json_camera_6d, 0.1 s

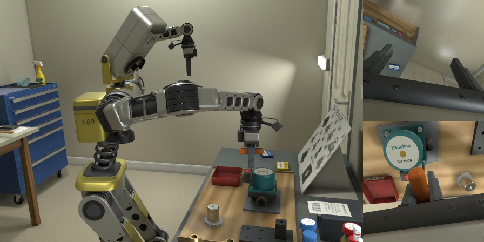R 235 141 1184, 5 97 25, -17 26 -95, 17. L 37 -247 1768, 4 97 25, 0 -25 97, 110. Base. Camera 615, -4 -97 -25
{"right": {"position": [0.235, 0.141, 1.184], "rotation": [0.985, -0.003, -0.172, -0.166, 0.256, -0.952], "gripper": 0.017}, "left": {"position": [0.037, -0.247, 1.768], "rotation": [-0.999, 0.041, 0.012, 0.001, -0.252, 0.968], "gripper": 0.110}, "base": [0.000, 0.000, 0.000]}

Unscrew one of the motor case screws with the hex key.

{"right": {"position": [0.235, 0.142, 1.184], "rotation": [0.947, -0.124, 0.296, 0.317, 0.227, -0.921], "gripper": 0.000}, "left": {"position": [0.037, -0.247, 1.768], "rotation": [-0.999, 0.041, 0.012, 0.001, -0.253, 0.968], "gripper": 0.110}, "base": [0.000, 0.000, 0.000]}
